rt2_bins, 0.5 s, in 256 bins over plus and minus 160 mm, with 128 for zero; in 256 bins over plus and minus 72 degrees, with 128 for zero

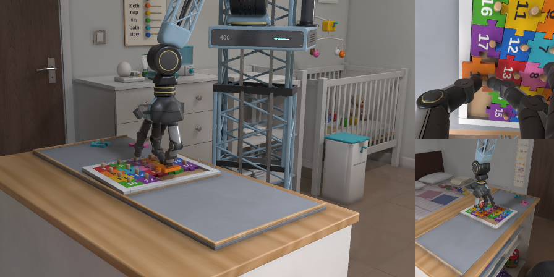R 659 -91 81, 0 0 -100, -54 -84 0, 6, tips 0 -16 176, 30 98 175, 0 13 178, -30 95 176. Base. Camera 1973 451 480, -93 -29 -24, -30 95 1

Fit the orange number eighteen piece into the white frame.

0 126 123 118 128 128 124 255 128 128 128 128 126 129 128 128 128 128 128 128 128 128 128
